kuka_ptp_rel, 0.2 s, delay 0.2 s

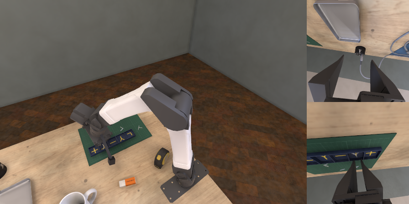R joints 37 11 116 26 106 27, 376 -91 32, 52 6 -85, -11 99 0, 16. L joints -16 -34 134 41 69 -22, 307 325 129, 66 -18 -73, 24 97 -2, 75. Camera -91 -47 652, 61 -41 -67, -56 -83 0

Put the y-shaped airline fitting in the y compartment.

R: PTP_REL {A1 0.00, A2 0.49, A3 0.52, A4 -1.13, A5 0.00, A6 0.00}
